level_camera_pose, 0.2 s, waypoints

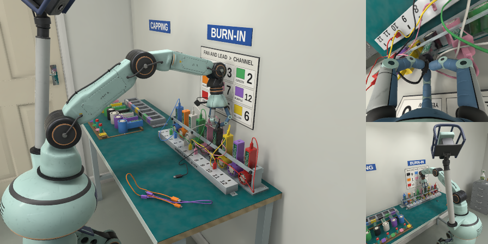R 157 509 1236, 6 98 -18, 51 13 85, 11, tips 0 -14 132, 11 7 129, -12 7 133. Base. Camera 683, 0 37 93, 100 1 0
R539627559506598482551513585011t500500500i500500500m500500500 B500500500

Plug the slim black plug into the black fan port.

R539627559505598483551512585000t500505497m506495496
